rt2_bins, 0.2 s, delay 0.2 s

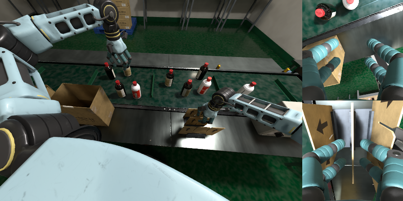R 485 -145 907, 0 0 -100, -93 -37 0, 23, tips 19 -19 131, 19 20 131, -19 20 131, -19 -20 131. L 469 368 1143, 0 0 -100, 0 -100 0, 44, tips 19 30 131, 19 -30 131, -19 -30 131, -19 30 131. Base. Head 25 56. Camera 119 31 1482, 51 24 -83, 42 -91 0

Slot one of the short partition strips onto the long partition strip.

0 128 128 128 128 128 128 227 128 130 128 128 127 128 128 127 128 128 129 128 128 128 128 128 128 128 153 128 128 128 128 128 128 128 128 128 128 128 128 128 128 128 128 128
